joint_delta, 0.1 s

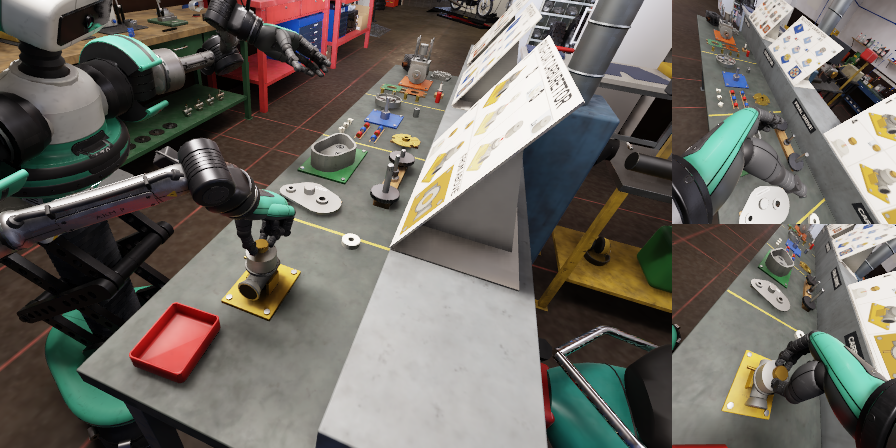R joints 111 50 -87 90 115 -68 -33, 563 -131 115, 0 0 -100, 30 95 0, 18, tips 17 29 124, 24 61 125, 7 62 125, -10 43 56, -22 42 51. L joints 99 74 -49 133 53 -97 142, 522 277 307, 82 -34 -46, -32 -94 13, 96, tips 15 12 123, 21 -106 124, 4 -106 125, -13 -107 122, -28 -104 102. Torso joints 165. Camera 762 -558 537, -13 77 -62, 97 24 9

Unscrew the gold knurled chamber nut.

R505503496508489509529485t498511497i499494498m500496498r500500500l500500500 L499501500500500501500500
